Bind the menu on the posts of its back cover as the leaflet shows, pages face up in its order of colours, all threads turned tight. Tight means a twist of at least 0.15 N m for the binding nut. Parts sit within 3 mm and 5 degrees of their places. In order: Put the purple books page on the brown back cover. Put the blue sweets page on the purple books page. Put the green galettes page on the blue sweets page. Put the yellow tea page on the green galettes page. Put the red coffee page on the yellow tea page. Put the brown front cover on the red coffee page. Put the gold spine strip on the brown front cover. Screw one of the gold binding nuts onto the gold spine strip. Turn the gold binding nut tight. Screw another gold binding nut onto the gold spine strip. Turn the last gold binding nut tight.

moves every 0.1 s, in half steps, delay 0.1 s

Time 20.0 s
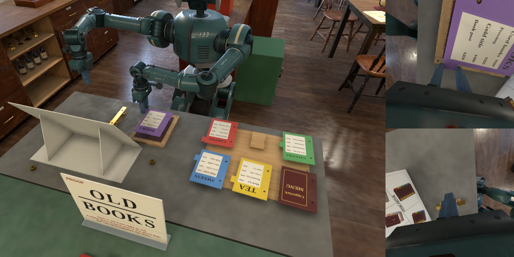C542 R380662510500600500529500596000e380615585 L443693498500600500472500404029e515643478

L500500500
hold
L500502500
L500512500
L500522500e503504500
L500524500
L500520500
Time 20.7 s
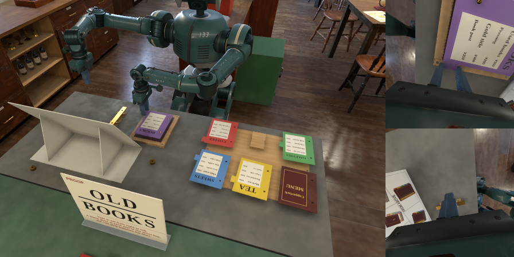C542 R380662510500600500529500596000e380615585 L443697498500600500472500404029e515644478

L500514500
L500506500500500500511
hold
hold
hold
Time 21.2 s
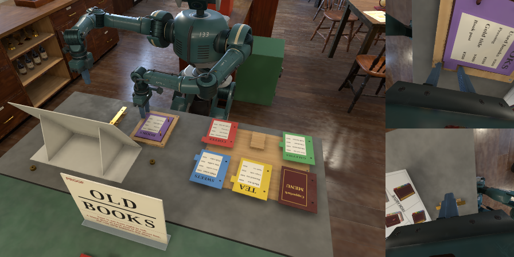C542 R380662510500600500529500596000e380615585 L443699498500600500472500404040e515645478

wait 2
L500480500
L501458499500500500504
L508448488
L521452475
L536468459
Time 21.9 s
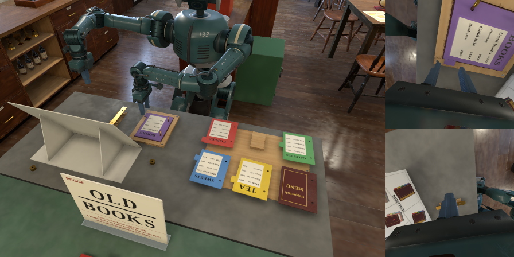C542 R379662510500600500529500596000e380615585 L444692497500600499472499404044e516642477

L549488445
L558498433501502501500
L562502429e570496467
L562502429500502500500
L560502430
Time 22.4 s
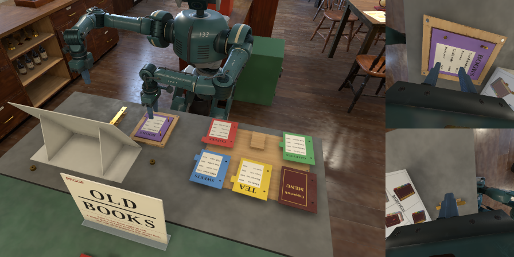C542 R380662510500600500529500596000e380615585 L457688482499600500471500404044e531640469

L562502429501502499500
L565502429
L563502430
L560502430500502500500
L560502430
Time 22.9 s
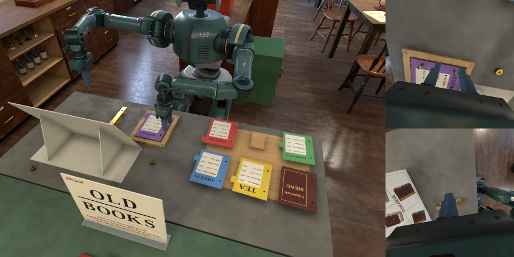C542 R380662510500600500529500596000e380615585 L475688463499600500470500405044e550640464

L563502428500502500500e558490497
L564504426
L567506423
L565508429500502500500
L558510436
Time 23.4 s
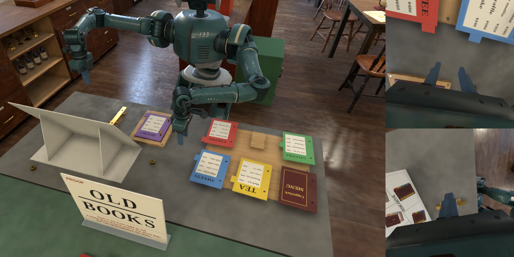C542 R380662510500600500529500596000e380615585 L492689442499600501468500405044e564639463

L547512448
L534512461
L519506477
L508502491
L503500497
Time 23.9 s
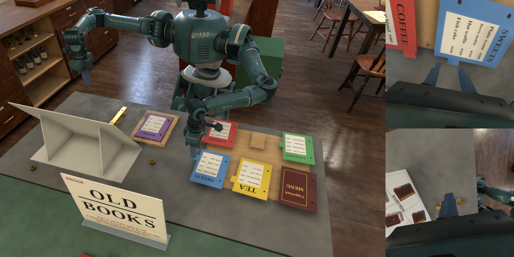C542 R380662510500600500529500596000e380615585 L504691430498600501467500405044e570640464

hold
hold
L494520497499498499500
L490536496
L496534496
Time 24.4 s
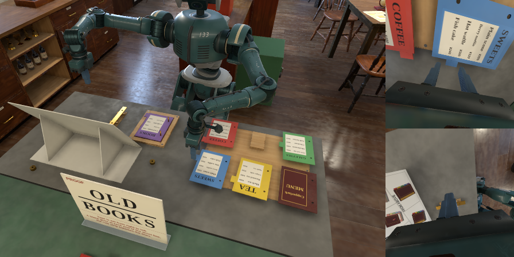C542 R380662510500600500529500596000e380615585 L503694429499600500468500405044e570640464

L503520497
hold
hold
hold
hold
L500500500500500500460
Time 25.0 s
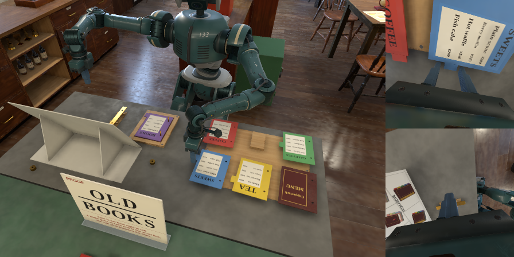C542 R379662510500600500529500596000e380615585 L503698428499600500468500405044e569643464

L500500500500500500460
L500500500500500500461
hold
hold
hold
L497480503
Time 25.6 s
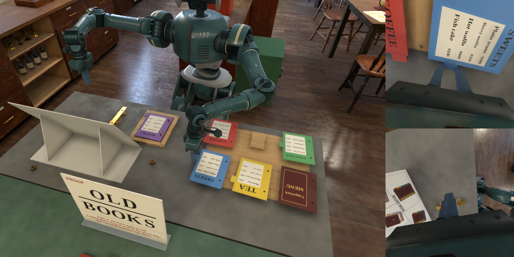C542 R380662510500600500529500596000e380615585 L503698428499600500468500405029e569643464

L493460510e504480498
L475460535e497478497
L459476563500498500500
L448486581
L443492589
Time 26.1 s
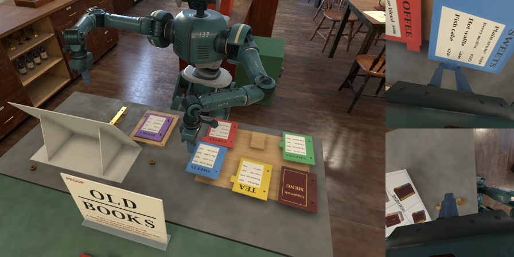C542 R380662510500600500529500596000e380615585 L498691436499600500469499405029e568639464

L442494591500498500500
L440494592
L440494595e448502500
L440496592e443498502
L436496585501498501500e435500505
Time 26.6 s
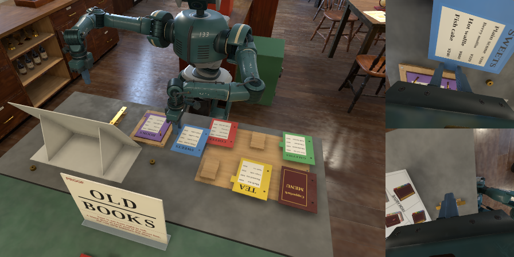C542 R379662510500600500529500596000e380615585 L482689461499600499470499405029e557641463

L431498578
L426500570
L418502563
L411504553500500500500
L408504542
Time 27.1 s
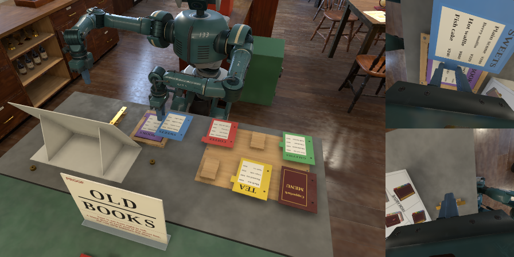C542 R380662510500600500529500596000e380615585 L462689482499600500471500404029e536641467

L419504531
L437504520
L462502511499500501500
L483500503
hold
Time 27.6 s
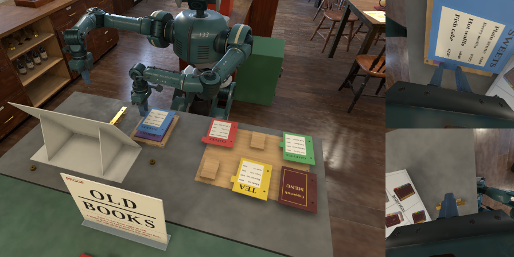C542 R379662510500600500529500596000e380615585 L443690490499600500471500404029e517641476

hold
L500500500
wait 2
L496502502500498500500
L489504503
L490506502501498499500e487496507
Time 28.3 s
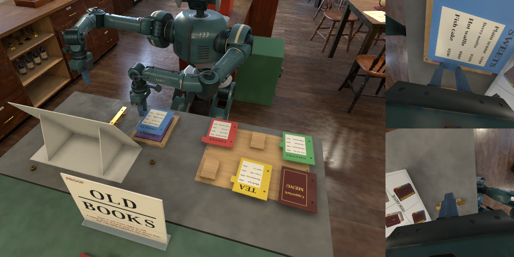C542 R380662510500600500529500596000e380615585 L442690490499600500472500404029e516641477

L494506500e494492503
L499506499e500498500
L500506500
L500508500
L500508500
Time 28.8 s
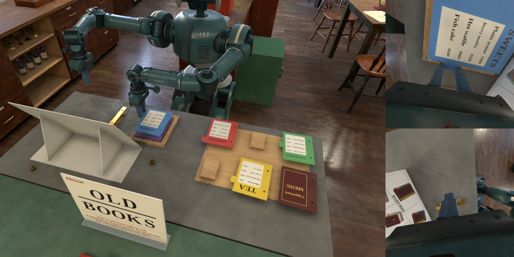C542 R380662510500600500529500596000e380615585 L441692490499600501473500404029e515641478

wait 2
L500500500
hold
L500502500
L500510500
L501520501
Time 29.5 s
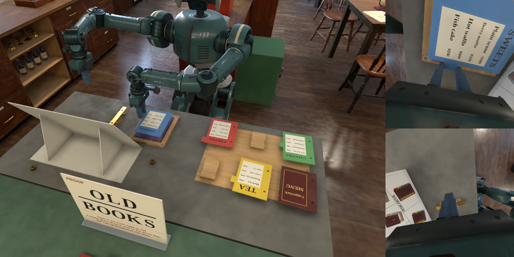C542 R379662510500600500529500596000e380615585 L441694490499600501473500404029e515642478

L501522501
L500518500
L500512500
L500506500500500500511
hold
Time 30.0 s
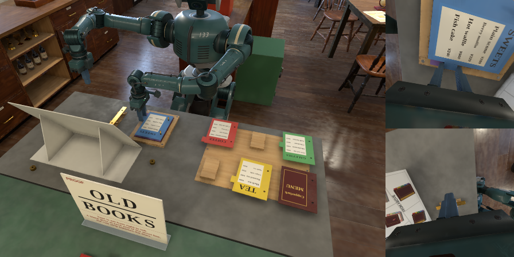C542 R379662510500600500529500596000e380615585 L441698491499600501473501404029e515644478

hold
hold
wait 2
L501478499
L504454498500500500504
L520448494
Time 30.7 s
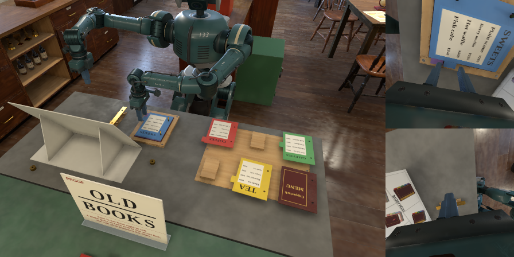C542 R379662510500600500529500596000e380615585 L441695490499600501473500404040e515644478

L541456489
L565474481
L586490476
L597500473e592504461
L598502472e595500466
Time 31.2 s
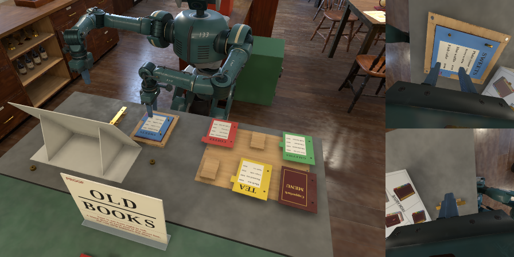C542 R379662510500600500529500596000e380615585 L457687486499600500473500404044e528641470

L598504472e593500475
L598504472
L600502473
L600502473
L597500473501498499500
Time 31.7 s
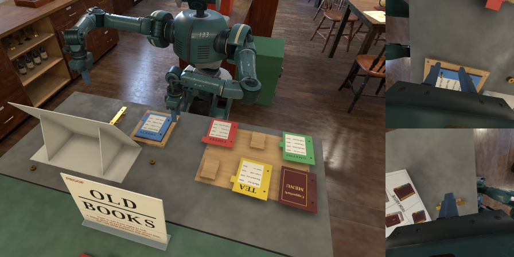C542 R380662510500600500529500596000e380615585 L485688478499600500473500404044e555641464

L598500472
L598502472
L598502472
L598500472
L600500473
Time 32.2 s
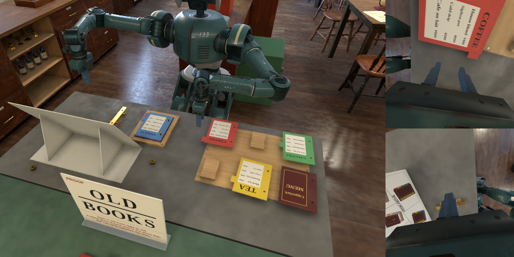C542 R380662510500600500529500596000e380615585 L512688470499600500473500404044e584641468

L600502473e595482548
L598502472e588476553
L598500472
L600500470
R500498500 L598500472
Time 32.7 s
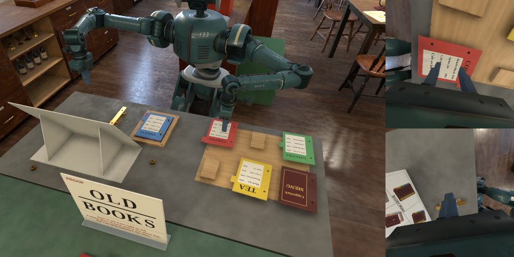C542 R379662510500600500529500596000e380615585 L539688463499600500473500404044e610636481

L600502473
L600502473
L598500472
L602500470500498500500
L605504470
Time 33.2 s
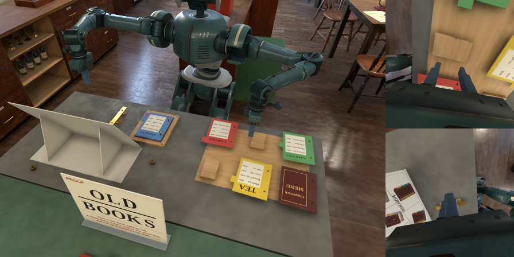C542 R379662510500600500529500596000e380615585 L567688455499600500474500404044e625631499

L603508473
L593510475
L574512480
L555512486
L532506492
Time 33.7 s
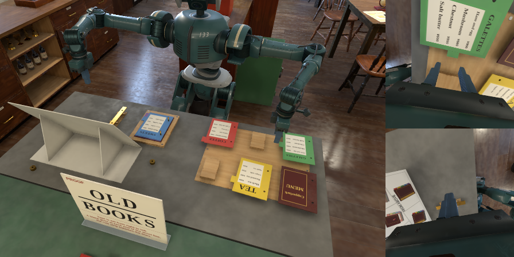C542 R379662510500600500529500596000e380615585 L591691448498600500474500403044e631627511

L513502495
L503500497
L501500499
hold
hold
L497524500
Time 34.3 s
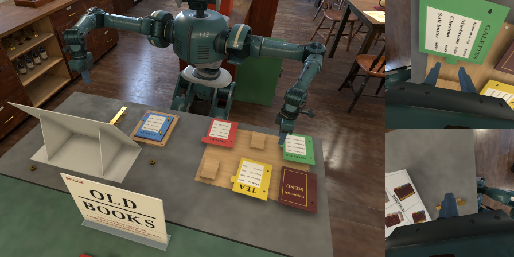C542 R379662510500600500529500596000e380615585 L594691447499600500474500403044e631627512

L497544500499498499500
L501536499
L504518498
L504508498
hold
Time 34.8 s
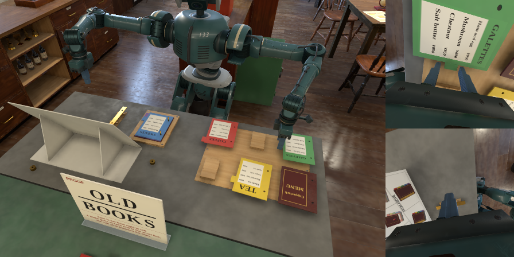C542 R379662510500600500529500596000e380615585 L594698447499600499475499403044e631627511

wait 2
L500500500500500500460
L500500500500500500460
L500500500500500500460
L500500500500500500466
hold
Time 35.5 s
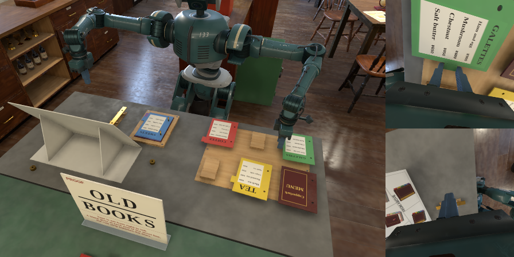C542 R379662510500600500529500596000e380615585 L594699447499600499475499403029e631627511

hold
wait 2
L496478502
L487460502
L461464507
L432478513
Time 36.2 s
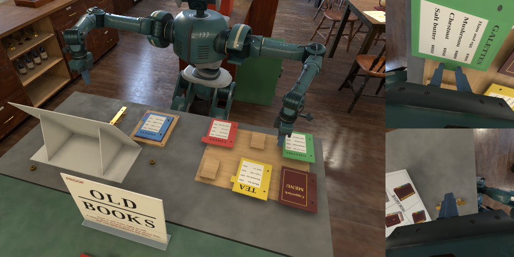C542 R380662510500600500529500596000e380615585 L593694447499600499475499403029e631627511

L411488518
L400494521
L396498523500502500500
L394498521
Re500500500 L397498521e460516440
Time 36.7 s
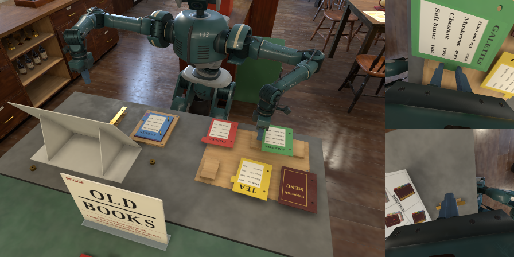C542 R379662510500600500529500596000e380615585 L569691452500600499475499403029e626631501

L396498523
L394496521499502501500
L396498523
L396498523
L396496523e420512439
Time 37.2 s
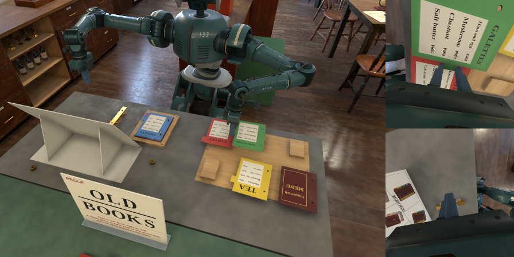C542 R379662510500600500529500596000e380615585 L541690458499600499474499404029e612636484

L396496523
L397498521
L397498521500502500500
L397498521
L396498523
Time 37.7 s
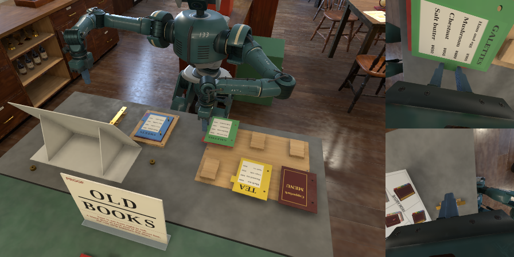C542 R380662510500600500529500596000e380615585 L512689465500600499473499404029e587640468

L396496523
L396496523e396500487
L399498523499502501500e401492494
L397500524
L397500524
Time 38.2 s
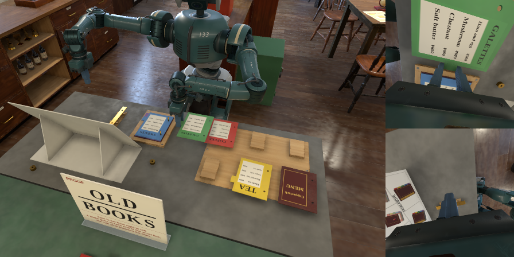C542 R379662510500600500529500596000e380615585 L483689471500600499472499404029e558641463

L397500524
L399502525
L399504528
L403506527
L419506522
